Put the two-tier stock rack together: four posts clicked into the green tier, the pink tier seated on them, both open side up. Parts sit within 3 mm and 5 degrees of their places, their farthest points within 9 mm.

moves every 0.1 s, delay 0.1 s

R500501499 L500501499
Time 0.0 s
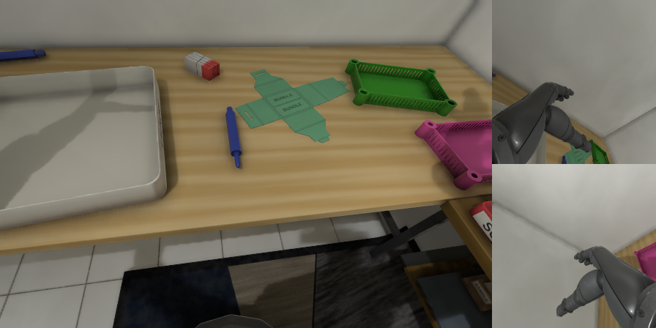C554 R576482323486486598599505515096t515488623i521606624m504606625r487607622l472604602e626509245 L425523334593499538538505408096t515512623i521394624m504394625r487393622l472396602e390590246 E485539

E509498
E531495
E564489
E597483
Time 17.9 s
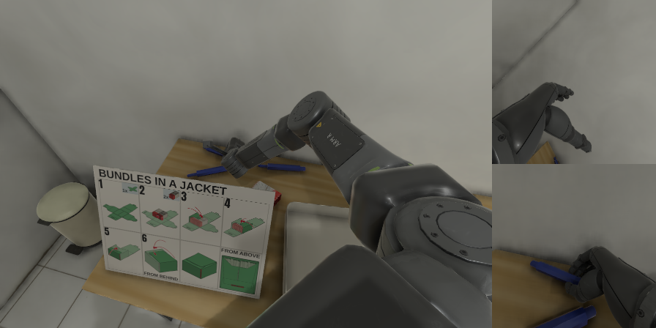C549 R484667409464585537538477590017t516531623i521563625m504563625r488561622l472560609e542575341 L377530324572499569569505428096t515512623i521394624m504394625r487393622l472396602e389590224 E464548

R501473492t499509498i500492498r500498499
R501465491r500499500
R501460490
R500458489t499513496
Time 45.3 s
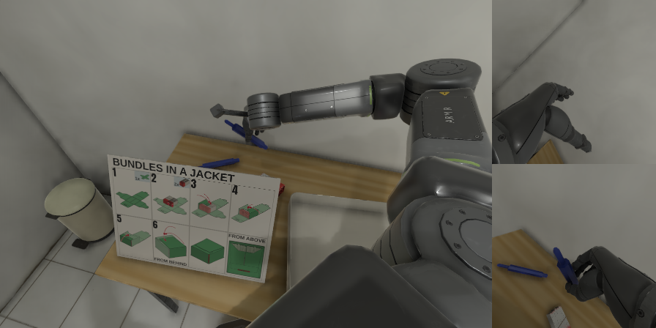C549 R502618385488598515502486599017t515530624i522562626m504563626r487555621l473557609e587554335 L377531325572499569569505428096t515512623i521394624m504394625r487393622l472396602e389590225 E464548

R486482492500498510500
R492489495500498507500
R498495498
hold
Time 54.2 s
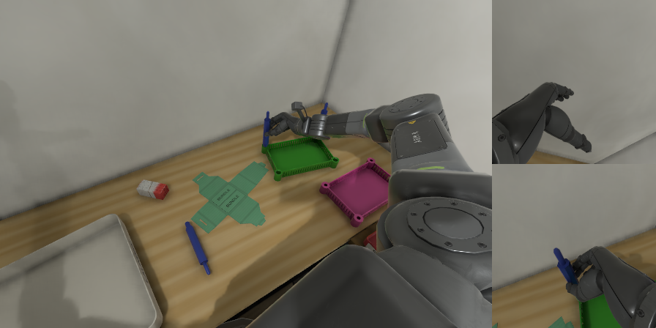C548 R521645422423563506508499600016t514531624i521562626m504562625r487555621l473557609e580572336 L373532327572499569569505428096t515512623i521394624m504394625r487393622l472396602e384591229 E464548

R500508499
R500509498t504530487i499480492
R500510498t503534485i499478491m501490496
R500510498t503537482i498475489m501489495
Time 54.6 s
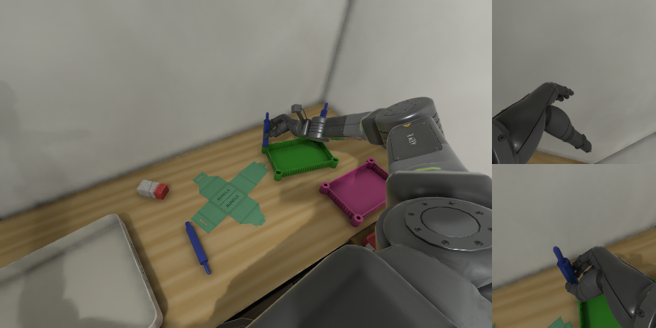C548 R521647423423563507508499600016t516531624i522562626m503562625r487555621l473557609e578574337 L373532328572499569569505428096t515512623i521394624m504394625r487393622l472396602e385591229 E464548

Rt503538481i497474489m501488495
hold
R500508498
hold
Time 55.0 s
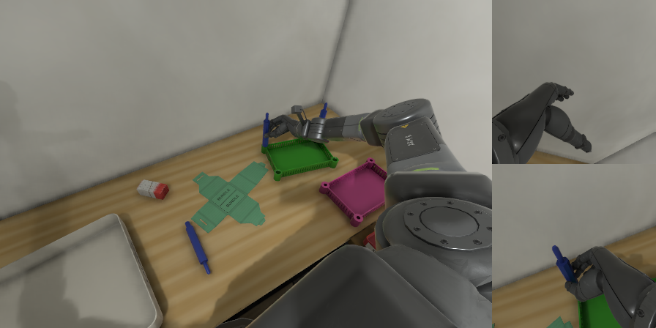C548 R521648423422563507508498600015t517532624i522562626m504562625r487555621l473557609e578575337 L373532328572499569569505428096t515512623i521394624m504394625r487393622l472396602e384591230 E464548

hold
hold
R500504498t500520493i499486495m501494498
R500500498t500501500i500499500m500499500
R499499499t500499500i500501500m500501500r500501500l500501500
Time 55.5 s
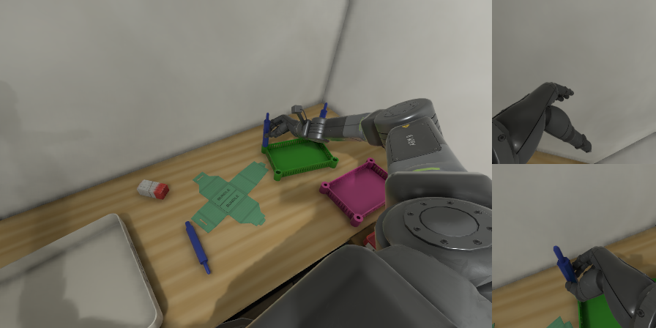C548 R522647422423563507508499600016t516531624i522563626m504562625r487555621l473557609e579574336 L373532328572499569569505428096t515512623i521394624m504394625r487393622l472396602e385591229 E464548

R499498498t500499500i500501500m500502500r500502500l500502500
R499498498t500499500i500502500m500503500r500503500l500503500
Rt501498500i500502500m500503500r500504500l500504500
Rt500492500i499508499m500508500r500509500l500508500
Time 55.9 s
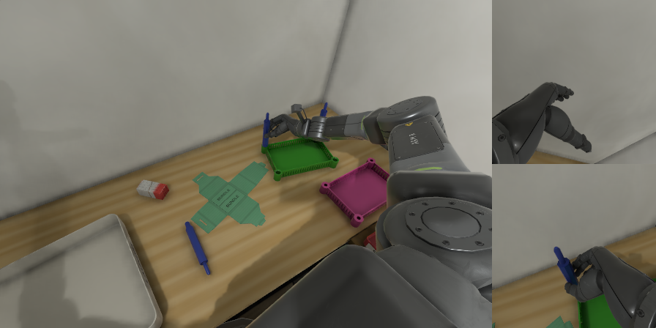C548 R521647422423564507508499600021t516529624i522565627m504565625r487557621l473559609e579573336 L373532327572499569569505428096t515512623i521394624m504394625r487393622l472396602e384591229 E464548

Rt500491500i499508499m500508500r500514500l500514500
Rt499494500m500505500r500513500
Rm500502500l500509500
Rt499500500i500499500m500499500r500503500l500503500 Lt500499500i500501500m500501500r500501500l500501500
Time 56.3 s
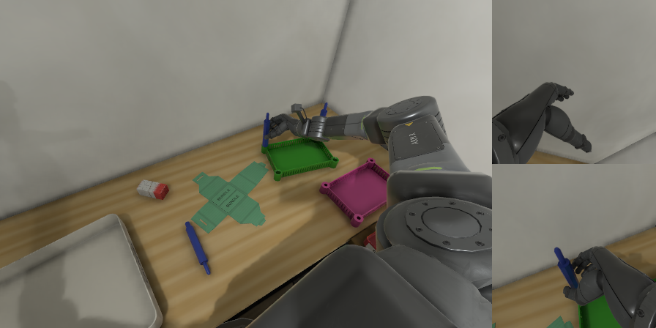C548 R522647422423564507508499600037t516521624i521573626m504572625r487571621l473573610e579573336 L373532327572499569569505428096t515512623i521394624m504394625r487393622l472396602e384591229 E464548

R504499498t499498500i500501500m500502500r500503500l500503500 L502504498500501502500t500494501i500506501m500507500r500507500l500505503
R511498497 L506509498501502505500t500489501i500511501m500512500r500512500l500508504
R521496497 L511516497502503508500t500485501i500514501m500512500r500512500
R529495496 L516522497502504511500t500487500i500512500m500512500r500512500l501507503
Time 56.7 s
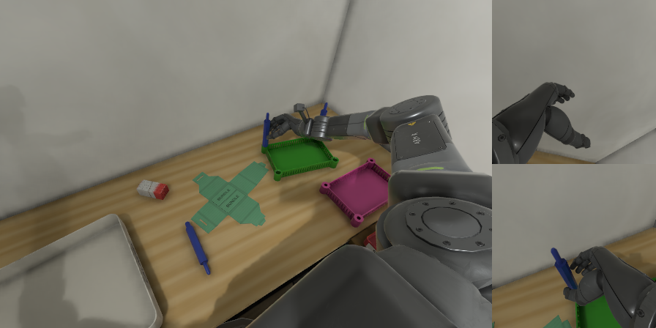C548 R525646422423564507508499600039t515520624i521574626m504574625r487575621l473576610e580572336 L375534327573502568567508427086t515504624i521403625m504403625r488402622l472402605e385592228 E464548

R534493495 L520527497502505515500t500488500i500511500m500512500r500512500l501506503
R537491494500499499500 L523531497503506517500t500487500i500511500m500512500r500512500l500510503
R532491490501497497500 L525533497503507518500t500487500i500512500m500512500r500512500l500514502
R523493486501496495500 L526533497503507519500t500498500i500501500m500501500r500505500l500509500
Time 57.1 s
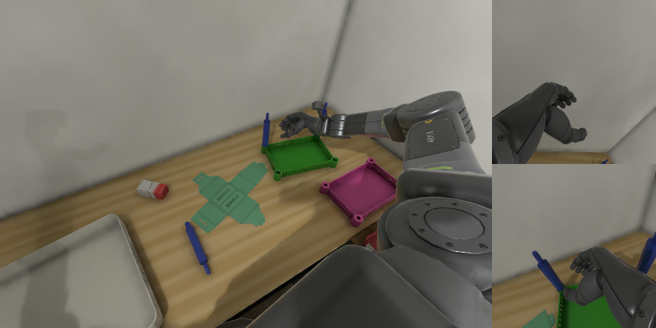C548 R538643420424564506507499600040t515519624i521574626m504574625r487575621l473576610e586569333 L383545327576515563559524423055t515488624i521418626m504417625r488417622l473413610e387597226 E464548

R506495479501494492500 L526533497503507519500t501487498i500506499m500503499r500505500l500507499
R491497474500493489500 L525534497504507519500t499500500i500504500m500503500l500496499
R477501469500494486500 L525534497503507518500t500497500m500505500r500504500l500501500
R467506467499496485500 L525534497503506518500m500504500l500503500
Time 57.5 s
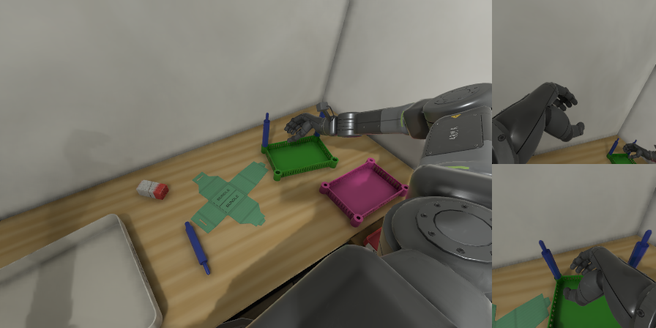C548 R538642410434575500498498600040t515519624i521574626m504574626r487575621l473576610e594561328 L394561326575535556540543419042t515481624i521425625m504423625r488424622l473418609e392605223 E464548

R460510467498499485500 L525533497503506519500t501487498i500506499
R456511469496503486500e491492507 L526533497503507519500t500501500i500500499m500501500l499500500
R455510473494507488500e488501509 L526534497503507519500t500502500i500499500m500501500l500501500
R455509474491510489500 L527534497503507518500
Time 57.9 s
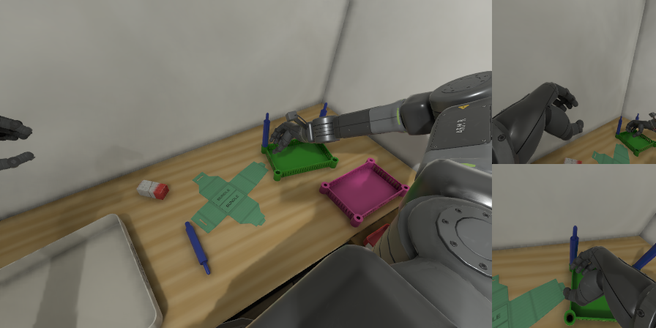C548 R524645400447585499500502600040t515519624i521574626m504574626r487575621l473576610e593558330 L404573325569550552523553418035t515476624i521428625m504425625r488425622l472422609e395609221 E464548

R457503481492512492500 L527534497503507518500
R462498486493512494500 L526533497503507519500
R471496490494510495500 L526534497503506519500
R479496493495508497500 L527534496503506519500
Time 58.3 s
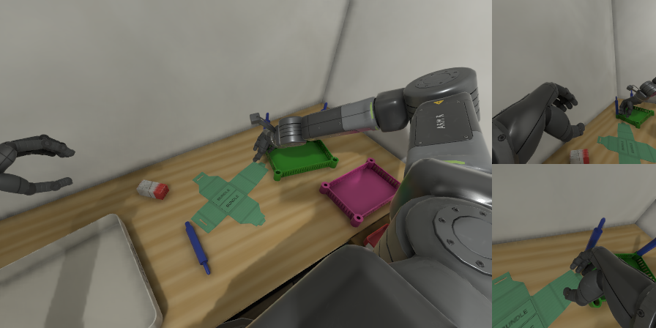C548 R507646392457590496518513598040t515519624i521574626m504574626r487575621l473577610e582559337 L415589324557566548497560420040t515480624i521426625m504426625r488425622l473423609e399614218 E464548

R488497496 L528533496503507518500
R495499498499502500500 L528533496503507518500
L527534497503507518500
L527535497503506519500
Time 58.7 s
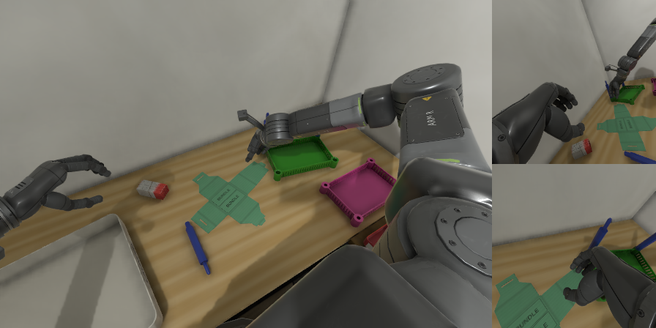C548 R504645391458591496523515596040t515519624i521574626m504574626r487575621l473577610e579559338 L426603323543577546474560424040t515480624i521426625m504426625r488425622l473423609e402617215 E464548

L527534497503506519500
L527534496503507518500
L527535496503507518500
L527535496504507518500
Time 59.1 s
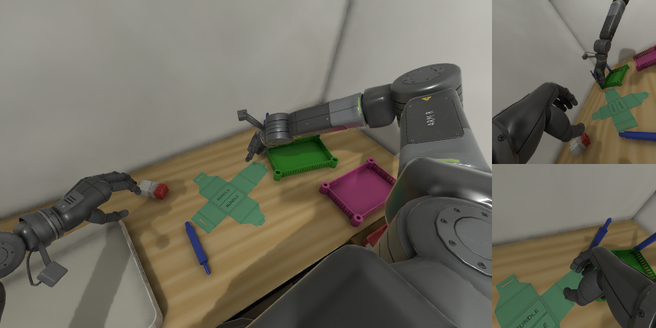C548 R504645391458591496522515596040t515519624i521574626m504574626r487575621l473576610e579559338 L436617322526585547453553430040t515480624i521426625m504426625r488425622l473423609e405620213 E464548

L528534497504507519500
L528535497503506519500
L527535496503506519500
L527535496503506518500
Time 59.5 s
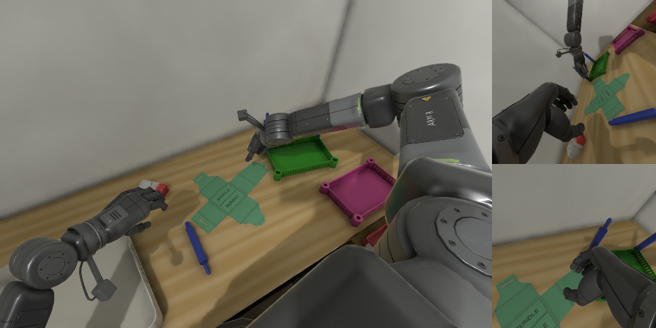C548 R504645391458591496522515596040t515519624i521574626m504574626r487575621l473576610e579559338 L446629322510587549436543436040t515480624i521426625m504426625r488425622l473423609e408622212 E464548

L527535496503507518500
L527535496503507518500e519510502
L526536496503506518500
L526536497503506517500
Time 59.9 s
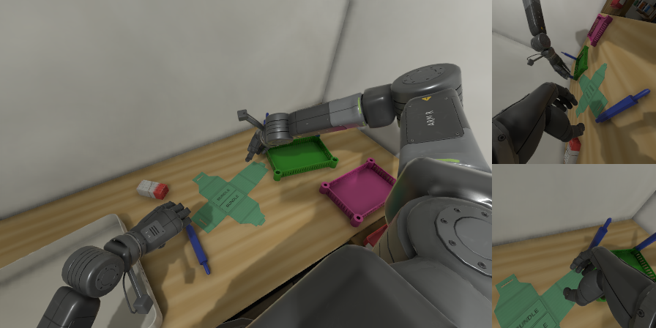C548 R504645391458591496522515596040t515519624i521574626m504574626r487575621l473577610e579559338 L456643320493585552421527445040t515480624i521426625m504426625r488425622l473423609e414625212 E464548

L522533497503505515500
L517529497502504512500
L511523497501503508500
L506518498501502505500
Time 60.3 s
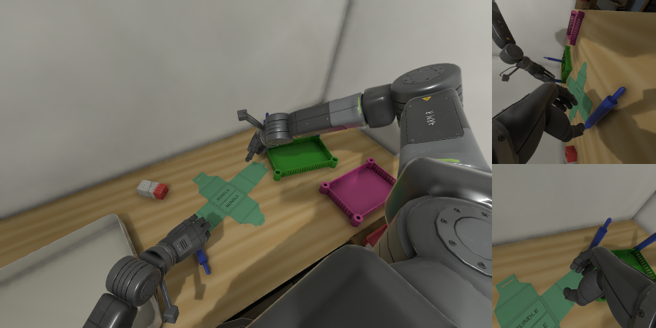C548 R504645391458591496522515596040t515519624i521574626m504574626r487575621l473577610e579559338 L464655320480580556414513451040t515480624i521426625m504426625r488425622l473423609e421629212 E464548

L502510499
L501505499
hold
hold
hold
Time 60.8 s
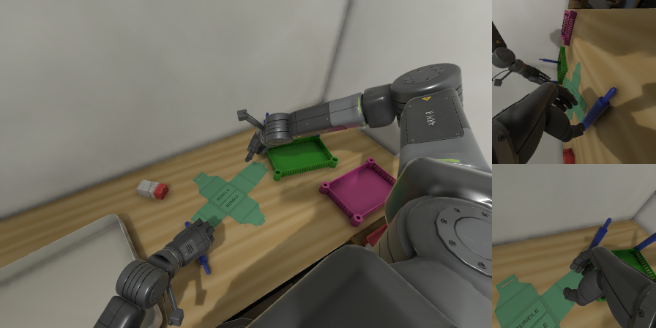C548 R504645391458591496522515596040t515519624i521574626m504574626r487575621l473577610e579559338 L465659320478579557413511452040t515480624i521426625m504426625r488425622l473423609e423630211 E464548

hold
hold
L499501499
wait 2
L499505499
L499510500
L499516500499500500500
L499518500
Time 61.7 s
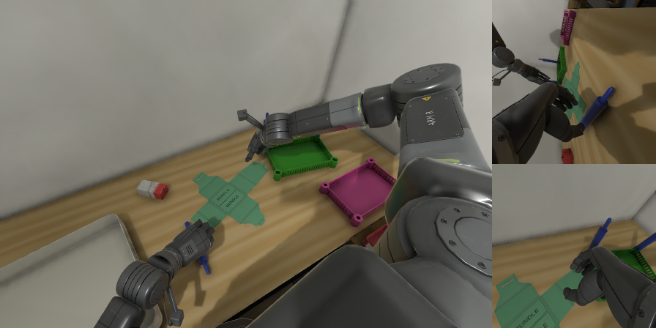C548 R504645391458591496522515596040t515519624i521574626m504574626r487575621l473576610e579559338 L465660320478579557413511452040t515480624i521426625m504426625r488425622l473423609e423630211 E464548

L499518499
L500517499t500498500i500503500m500502500r500503500l500502500
L500514499t500493500i500508500m500508500r500509500l500508500
L500510499t500489500i500512500m500511500r500512500l500511500
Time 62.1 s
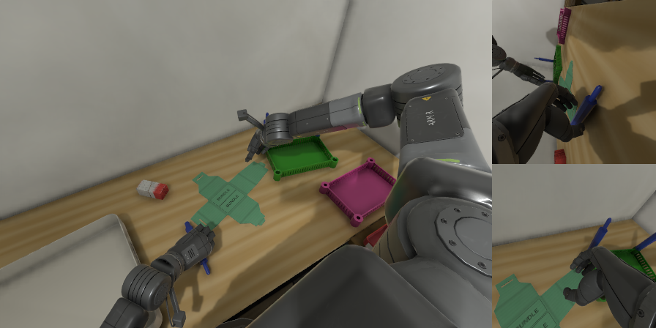C548 R504645391458591496522515596040t515519624i521574626m504574626r487575621l473577610e579559338 L464667320478580556413510452039t515480624i521426625m504426625r488426622l473423609e424630211 E464548

Lt500490500i500512500m500512500r500512500l500511500
Lt500490500i500505500m500507500r500506500l500505500
L499502499t500503500i500501500m500505500r500505500l500506500
Lt501495498i500505498m500501499r500504500l500505500
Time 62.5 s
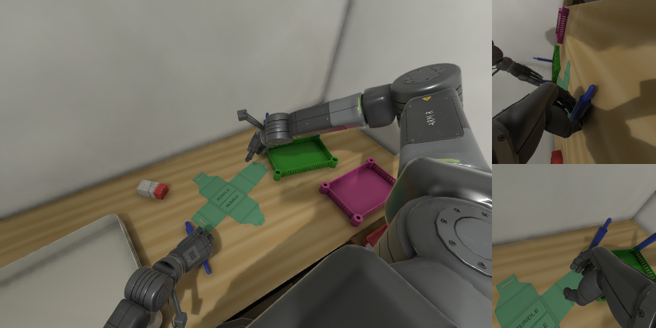C548 R504645391458591496522515596040t515519624i521574626m504574626r487575621l473576610e579559338 L465669320478580556413510452019t515471625i521437626m504437626r488439622l472435609e424630211 E464548

Lt501488496i500509497m500502498
L499500500t502481494i500511497m500503498
L499495500
L498489499500500499500m500505498l500501500
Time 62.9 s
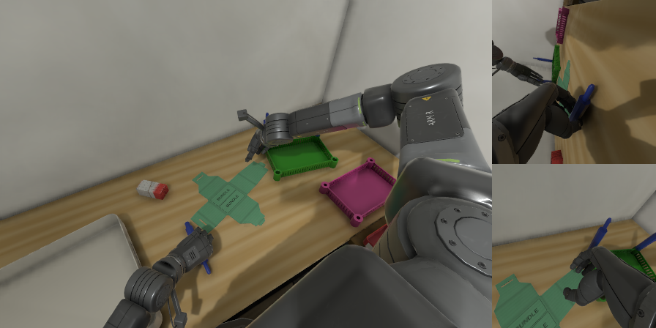C548 R504645391458591496522515596040t515519624i521574626m504574626r487575621l473577610e579559338 L465670320478580556413510452018t515470624i521438625m504437625r488443622l472440609e424630211 E464548

L497482497500500498500t501490498i499508498m500504499
L495478493498500496500
L493475489497499493500
L489473484495498490500t501489497
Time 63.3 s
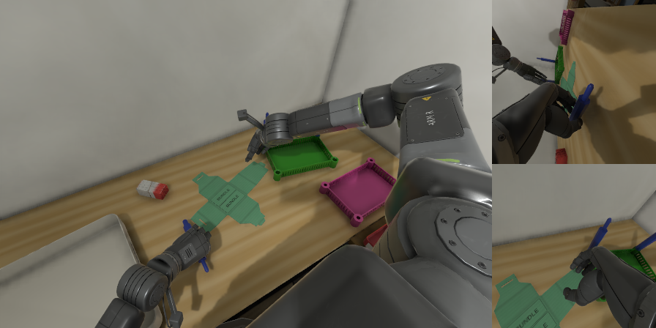C548 R504645391458591496522515596040t515519624i521574626m504574626r487575621l473577610e579559338 L464663319480581555413512451018t515470624i521438626m504437625r488443622l472441609e421629211 E464548

L485473480493498487500e482493488
L482473476492498485500t501487496e479490485
L481474475492497484500t501486496i499509497m501504498
L480474474492497483500t502484495i499510496m501505498
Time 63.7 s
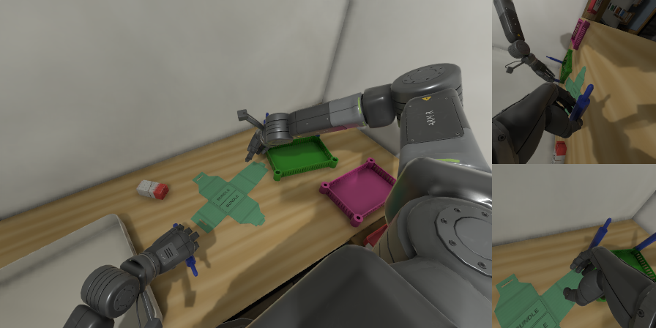C548 R504645391458591496522515596040t515519624i521574626m504574626r487575621l473577610e579559338 L459652311493588548418522448017t515470624i521438626m504437625r488443622l472441609e414626206 E464548

L480475474491497483500t502483495i499511496
L481475474491498483500m500505498
L481475475491498483500
L480475474492498483500
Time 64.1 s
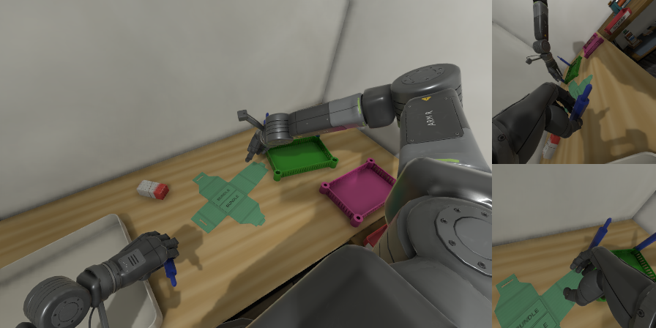C548 R504645392458591496522515596040t515519624i521574626m504574626r487575621l473577610e579559339 L452642300512592537426533441017t515470624i521438625m504438625r488443622l472441609e405621198 E464548

L481475474492497483500
L481476473491497483500
L481476474491497483500
L480476474491498483500
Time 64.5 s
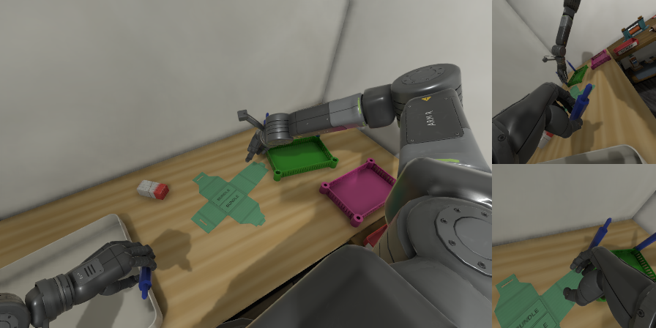C548 R504645392458591496522515596040t515519624i521574626m504574626r487575621l473577610e579559339 L445631290533591527438542434017t515470624i521438625m504438625r488443622l472441609e398614188 E464548

L481476474491498483500
L482478474492498484500
L484480477493498486500
L487483481494498488500
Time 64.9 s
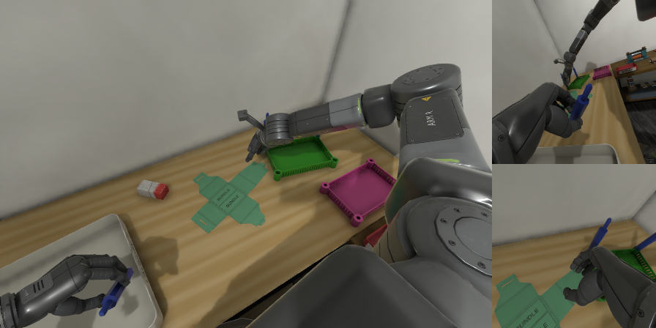C548 R504645392458591496522515596040t515519624i521574626m504574626r487575621l473577610e579559339 L438621279552583518450547427017t515470624i521438625m504438625r488443622l472441609e394607179 E464548

L490488486495499491500
L493493491497499494500t501487496i500509497
Lt500489497i500507498m500504499
hold
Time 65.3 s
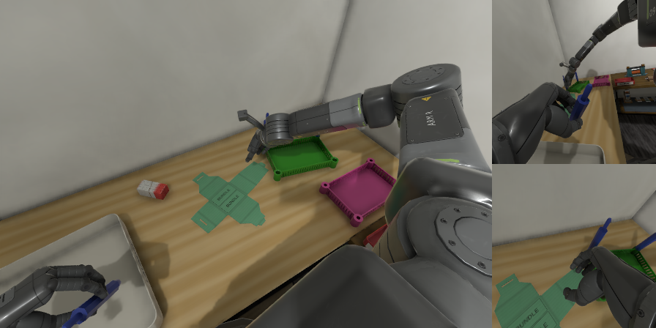C548 R504645392458591496522515596040t515519624i521574626m504574626r487575621l473577610e579559339 L434615273562577514458548423017t515470624i521438625m504438625r488443622l472441609e393604174 E464548

hold
hold
hold
L500502500
hold
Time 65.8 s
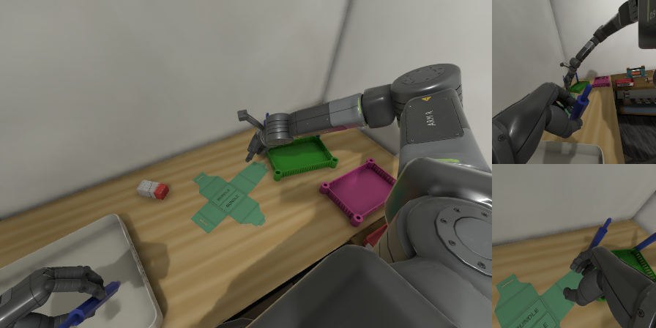C548 R504645392458591496522515596040t515519624i521574626m504574626r487575621l473577610e579559339 L434615273563577513459548422017t515470624i521438625m504437625r488443622l472441609e393603173 E464548

hold
L500501499
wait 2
B501503503
B504510511
B509521523
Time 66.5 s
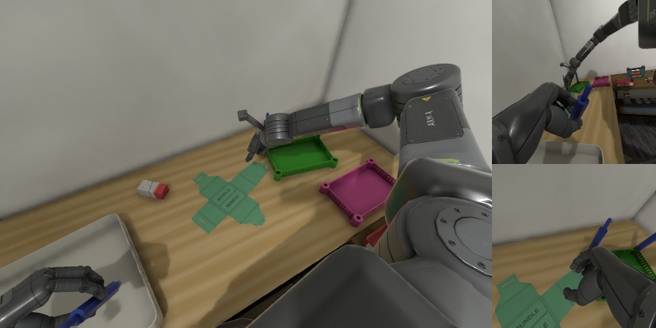C548 R504645392458591496522515596040t515519624i521574626m504574626r487575621l473577610e579559339 L434615273563577513459548422017t515470624i521438625m504437625r488443622l472441609e392604173 E464548

R496500498 B514533535
B518544546
B520552554
B521557559
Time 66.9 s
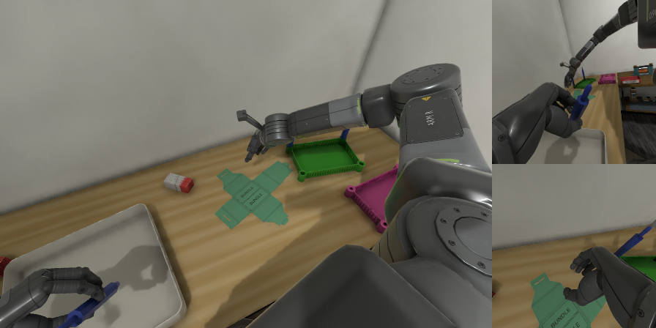C548 R503645391457590496522515596040t515519624i521574626m504574626r487575621l473577610e577559338 L433615272563577514459547422017t515470624i521438625m504437625r488443622l472441609e391603172 E464548

B522559562
B523561564
B522558561
B520555557
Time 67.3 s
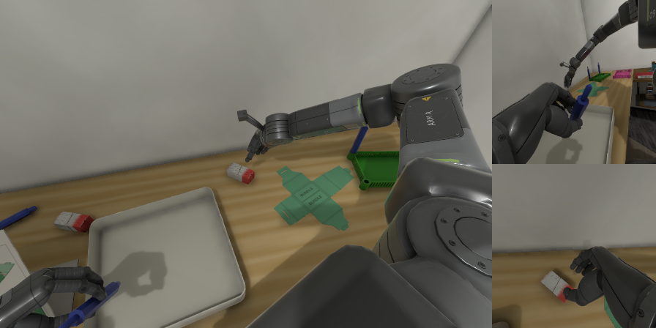C548 R504645391458591496522515596040t515519624i521574626m504574626r487575621l473577610e580559338 L434615273563576513459548422017t515470624i521438625m504437625r488443622l472441609e393603173 E464548

B518549552
B516540543
B512529532
B508519520
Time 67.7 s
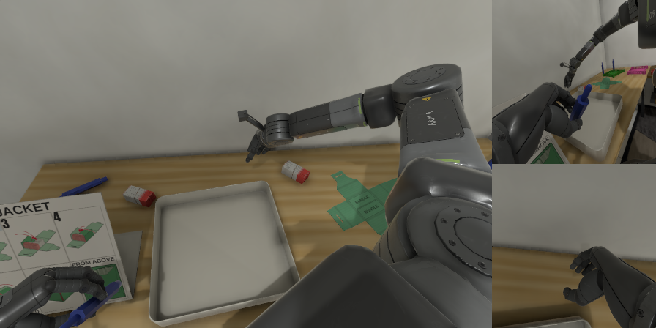C548 R505645391458591496522515596040t515519624i521574626m504574626r487575621l473576610e581559339 L435615273563576514459548422017t515470624i521438625m504437625r488443622l472441609e395603173 E464548

B504508509
B505504507
R510500499500500501500 B512509515
B522518528
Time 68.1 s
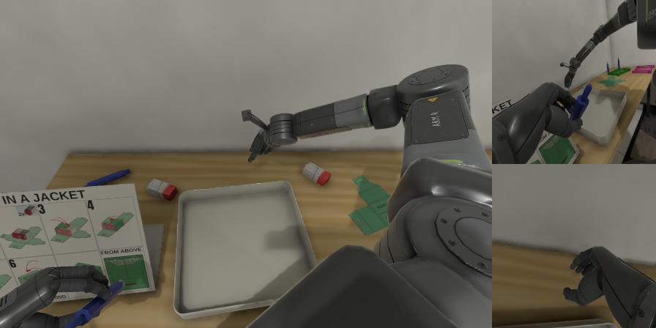C548 R509645391458591496522515596040t515519624i521574626m504574626r487575621l473577610e588558337 L439615273563576514459548422017t515470624i521438625m504437625r488443622l472441609e399603173 E464548

B531527540
R491501501 B539534550
B544540557
B548543561
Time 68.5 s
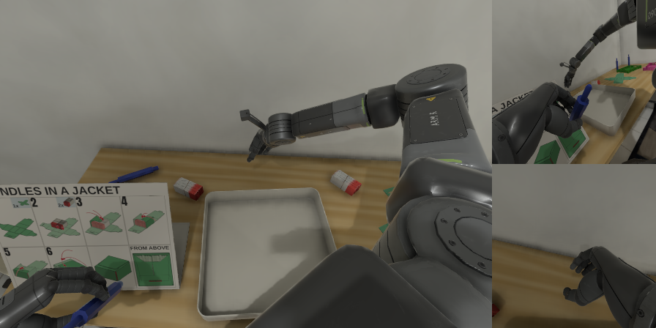C548 R506645391458591495522515596040t515519624i521574626m504574626r487575621l473577610e583558337 L437615272563577513459548422017t515470624i521438625m504437625r488443622l472441609e395603172 E464548

B548543562
Lt502489497m500505497 B547542562
B546541561
B542536554
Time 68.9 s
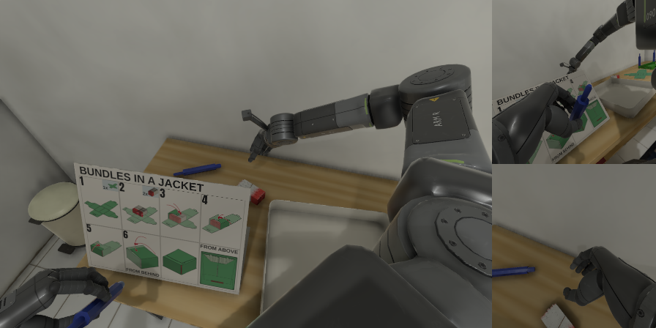C549 R508645389458591495522515596040t515519624i521574626m504574626r487575621l473576610e587558334 L439614271563576513459548422017t515470624i521438625m504438625r488443622l472441609e397602169 E464548

B536532547
B528525538
B520518528
B510510517
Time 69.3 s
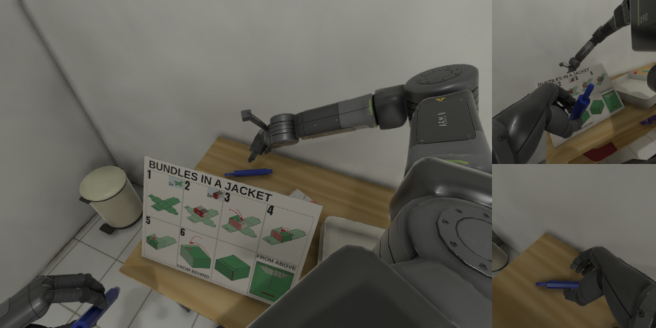C549 R509643388459591496522514596040t515519624i521574626m504574626r487575621l473576610e590557334 L439614269564576514459548423017t516470624i521438625m504438624r488443622l472441609e400600167 E464548

hold
hold
hold
Lt500489497m501504499
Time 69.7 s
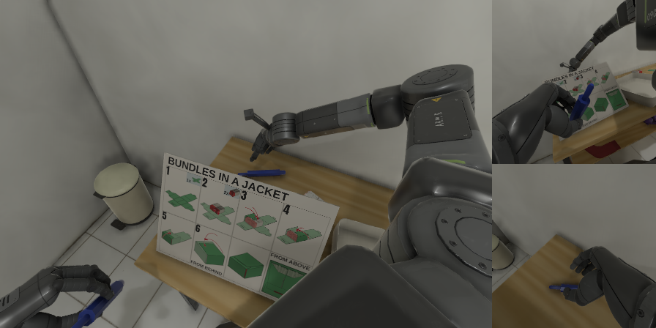C548 R510645391458591495523515596040t515519624i521574626m504574625r487575621l473577610e588557335 L440614272563577513459548422017t516470624i521438625m504438624r488443622l472441609e397602172 E464548

R496498497
hold
hold
hold
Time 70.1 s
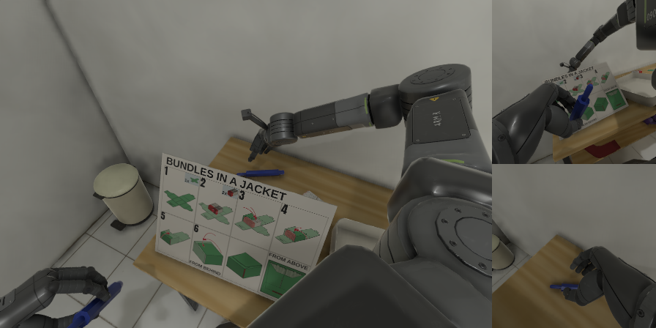C548 R508644391458591496522515596040t515519624i521574626m504574626r487575621l473577610e587557337 L439614272563576514459548422017t515470624i521438625m504438625r488443622l472441609e398602172 E464548

hold
hold
hold
R501501499500499498500 L501500499
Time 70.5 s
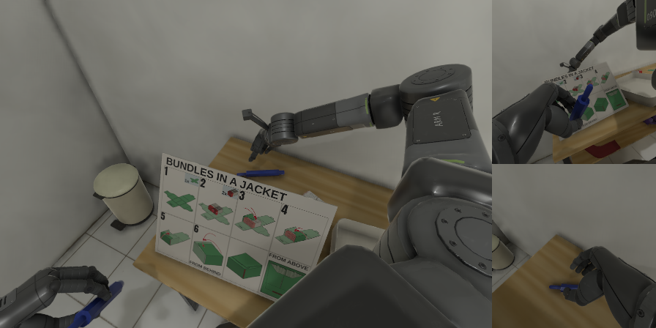C548 R509644391458591495522515596040t515519624i521574626m504574625r487575621l473577610e587557336 L439614272563576514459548422017t515470624i521438625m504438625r488443622l472441609e397602172 E464548

R502502499500498495500
R503503500501497491500
R503504500501496488500
R503505499501495485500
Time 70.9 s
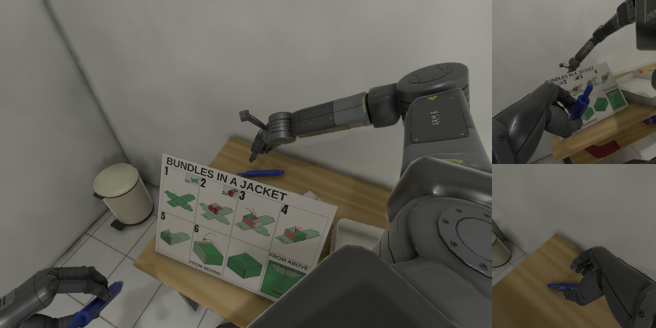C548 R509645391465593495521513597040t515519624i521574626m504574625r487575621l473577610e585557337 L439614272563576514459548422017t515470624i521438625m504438625r488443622l472441609e397602172 E464548

R503505499501495483500
R503505499501494482500 L502500500
R503505499501494483500
R504506499501495483500
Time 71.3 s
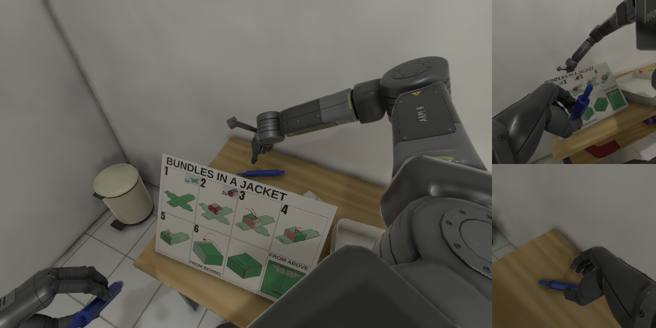C548 R511647390487599494516508598040t515519624i521574626m504574625r487575621l473577610e579556341 L439614272563576514459548422017t515470624i521438625m504438625r488443622l472441609e397602172 E464548

R503506499501495483500
R503507498501494482500
R503506499501494482500
R504506499501494482500
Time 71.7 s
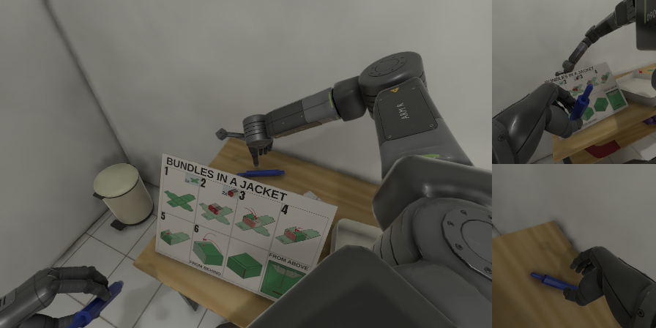C548 R513649390514599496509503600040t515519624i521574626m504574625r487575621l473577610e567556344 L439614272563576514459548422017t515470624i521438625m504438625r488443622l472441609e397602172 E464548

R503507499501494482500e466509506
R504507498501494482500e466512505
R504508498501495483500
R504508498501495484500
